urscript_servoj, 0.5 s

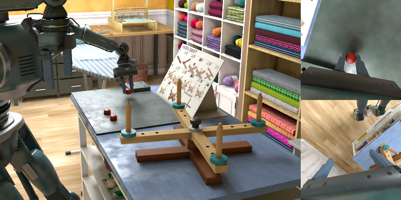R joints -7 127 28 109 -50 93 -148, 353 -325 360, 0 0 -100, 0 100 0, 110. L joints 80 99 -104 84 -64 61 -79, 324 578 39, 21 -28 -94, -80 -59 0, 29. Torso joints 396. Base. Camera 744 -1241 634, -16 93 -33, 99 17 0
servoj([-0.1284, 2.2093, 0.4923, 1.9099, -0.8680, 1.6221, -2.5792]) # right
rq_move(0) # right
servoj([1.3952, 1.7244, -1.8080, 1.4579, -1.1162, 1.0709, -1.3861]) # left
rq_move(187) # left
set_torso([0.396])
set_base([0.000, 0.000, 0.0000])

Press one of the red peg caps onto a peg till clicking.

servoj([1.4365, 1.7171, -1.5731, 1.6409, -1.2582, 1.2437, -1.0448]) # left
rq_move(255) # left
set_base([0.000, 0.000, 0.0003])
